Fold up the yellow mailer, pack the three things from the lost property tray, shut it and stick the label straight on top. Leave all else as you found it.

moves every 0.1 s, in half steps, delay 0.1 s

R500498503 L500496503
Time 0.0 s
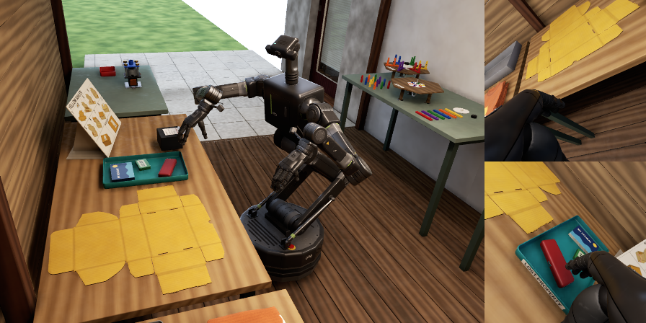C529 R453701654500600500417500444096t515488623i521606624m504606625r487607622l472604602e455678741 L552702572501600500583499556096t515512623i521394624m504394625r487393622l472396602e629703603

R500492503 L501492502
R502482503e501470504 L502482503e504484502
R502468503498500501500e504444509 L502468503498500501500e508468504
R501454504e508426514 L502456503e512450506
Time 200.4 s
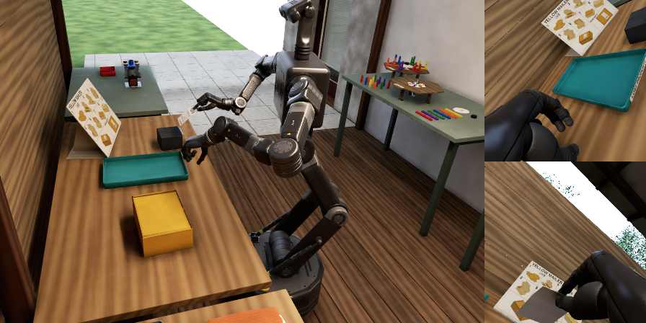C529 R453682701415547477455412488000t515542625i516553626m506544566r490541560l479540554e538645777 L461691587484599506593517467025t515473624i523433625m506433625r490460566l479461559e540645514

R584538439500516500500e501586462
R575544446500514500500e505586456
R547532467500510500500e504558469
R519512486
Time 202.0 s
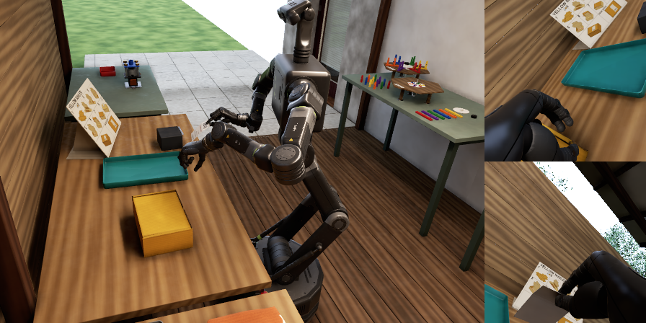C529 R468689671413547486454412493000t515542625i516553626m506544566r490542559l478541553e532664753 L459691570483599505594517470025t515473624i523433625m506433625r490460566l479461559e541645499

B517562514
B518563515
B518565515
B517562514
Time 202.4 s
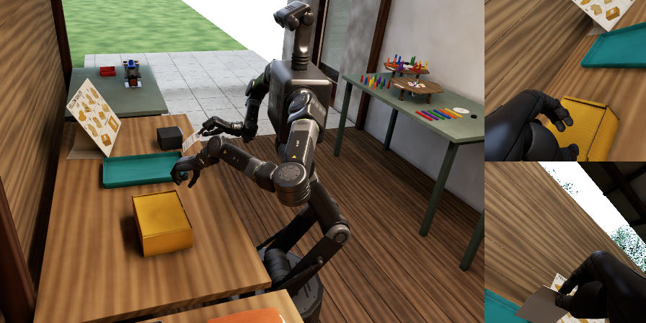C529 R462689641413547483454412491000t515542625i516553626m506544566r490542559l478541553e523664726 L457691540483599504595517473025t515473624i523433625m506433625r490460566l479461559e541645473

B517560513
B516554512
B514548511
B511540509
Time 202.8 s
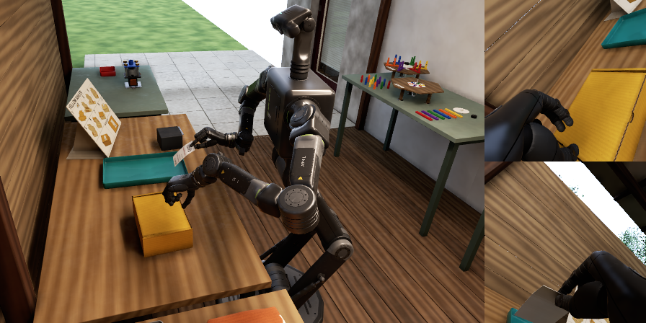C529 R457689611414547480454412489000t515542625i516553626m506544566r490542559l478541553e515664699 L456691510483598504596517477025t515473624i523433625m506433625r490460566l479461559e543645447

B509531507
B506521505
B503510503
hold
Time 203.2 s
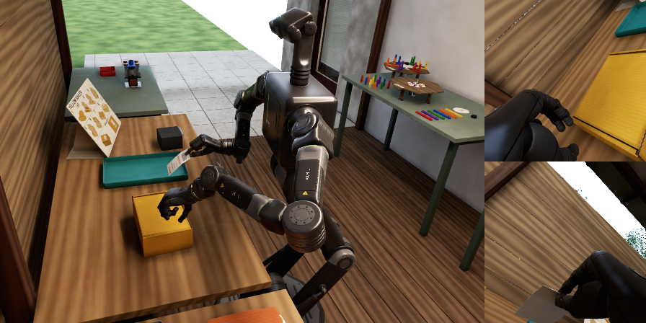C529 R455689594415547478455412488000t515542625i516553626m506544566r490542559l478541553e511664684 L456691494483598504596517479025t515473624i523433625m506433625r490460566l479461559e544645432

hold
hold
hold
hold
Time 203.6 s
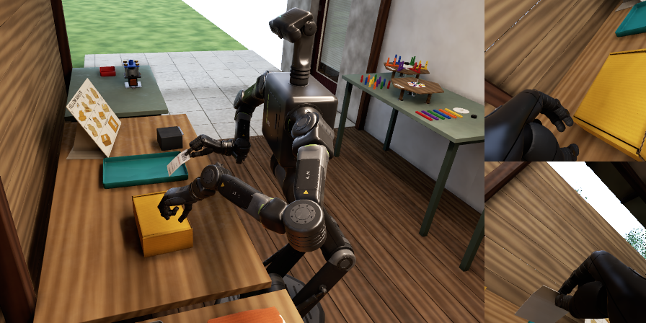C529 R455689595415547478455412488000t515542625i516553626m506544566r490542559l478541553e511664684 L457691494483598503596517479025t515473624i523433625m506433625r490460566l479461559e544645432

hold
hold
hold
R493482468500498500500 L480506513496518495500t500499500i500501500m500501500
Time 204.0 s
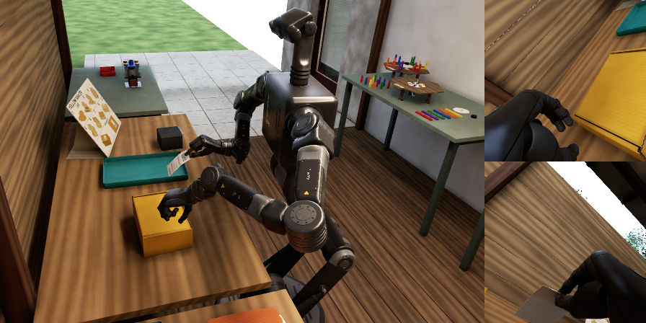C529 R455689594415547478455412488000t515542625i516553626m506544566r490542559l478541553e511664683 L457691493483598504596517480025t515473624i523433625m506433625r490460566l479461559e545645432

R487464430 L461516525496534491500t500495500i500505500m500505500
R482452406500496500500 L446520531494546489500
R480454404e461556429 L446520531494546489500t500495500i500505500m500505500
R482462406500496500500e460554420 L446518531493546490500t500496500i500505500m500505500
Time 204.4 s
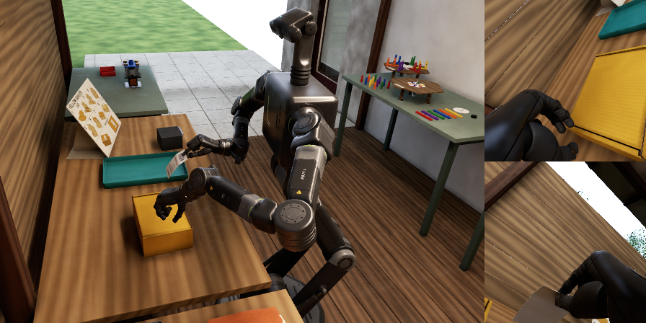C529 R453683583415547477455412488000t515542625i516553626m506544566r490542559l478541553e507671676 L451694497489599504591512461018t515470624i523437625m506437625r490460566l479461559e537647434

R484472402500496500500e461552412 L449518531493546490500t501500500i500501500m501500500
R484488402500496500500e467550407 L450518533494546489500t501495499i500503499m500502499l500500499
R482500400500496500500e470542405 L454516532494544489500t500499500i500501500m500501500l501500500
R484514402500496500500e477538407 L470510523495528494500t500495499i500503499m500503499
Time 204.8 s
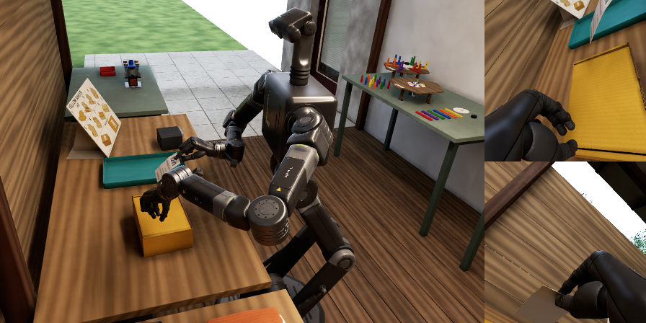C529 R449678564415547475455412486000t515542625i516553626m506544566r490542559l478541553e499682659 L441698503497600502576503435012t515467624i523440625m506440625r490460566l479461559e522648440

R484524402500496500500e481532409 Lt501490496i499505498m500506498r500499498l500500498
R486530405500496500500e486526412 L500498500498502501500t500500501i500500501m500500501r500500501l500500501
R488532411e488518418 Lt500498500i500501500m500501500r499500500l499500500
R490530440 Lt500495498i500503499m500502499r500500498l500500499
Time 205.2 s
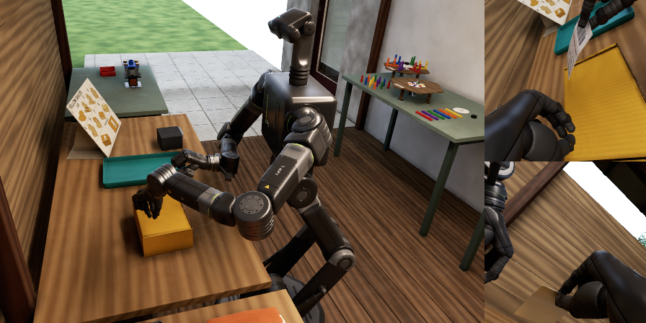C529 R444682544416547473455412485000t515542625i516553626m506544566r490542559l478541553e495688641 L437699506500600500567500425000t516459622i523444624m506444624r490460565l479461558e515648444

R489528476500498500500 Lt499503501i500499500m500499500r500500501l500500501
R493518498 Lm500498501r500500501l501500501
hold
L502498503
